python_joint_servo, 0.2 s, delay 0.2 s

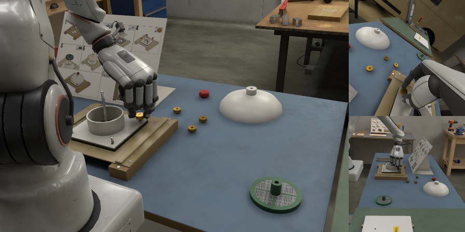R joints -29 23 113 -55 82 118, 499 105 73, 0 1 -100, -7 -100 -1, 4, tips 12 48 177, 30 83 179, 9 63 99, -14 58 88, -31 58 79. Torso joints 522. Base. Camera -228 -405 526, 77 43 -47, 46 -89 -4
arm.servo_j([-0.503, 0.398, 1.971, -0.967, 1.432, 2.054])
arm.gripper.move(0.004)
arm.move_thumb(0.012, 0.048, 0.177)
arm.move_index(0.030, 0.083, 0.179)
arm.move_middle(0.009, 0.063, 0.099)
arm.move_ring(-0.014, 0.058, 0.088)
arm.move_little(-0.031, 0.058, 0.079)
torso.move(0.522)
base.move(0.000, 0.000, 0.000)

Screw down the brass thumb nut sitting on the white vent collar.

arm.gripper.move(0.000)
arm.move_thumb(0.025, 0.053, 0.175)
arm.move_index(0.023, 0.079, 0.177)
arm.move_middle(0.009, 0.063, 0.098)
